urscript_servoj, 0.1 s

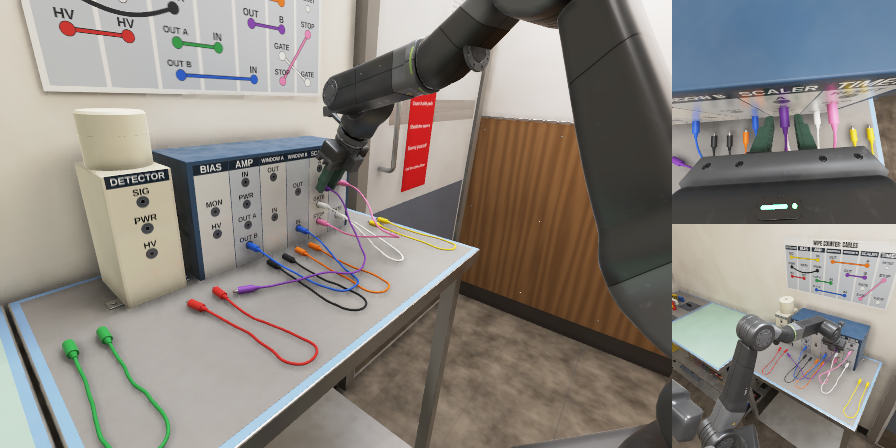R joints 64 41 61 8 48 -17, 325 -646 138, 31 -40 -86, -79 -62 0, 28. Torso joints 394. Base. Camera 450 134 345, -18 -92 -36, -98 18 3
servoj([1.1223, 0.7235, 1.0709, 0.1435, 0.8314, -0.2886])
rq_move(189)
set_torso([0.394])
set_base([0.000, 0.000, 0.0000])

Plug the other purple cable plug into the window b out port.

servoj([1.1224, 0.7192, 1.0711, 0.1427, 0.8375, -0.2877])
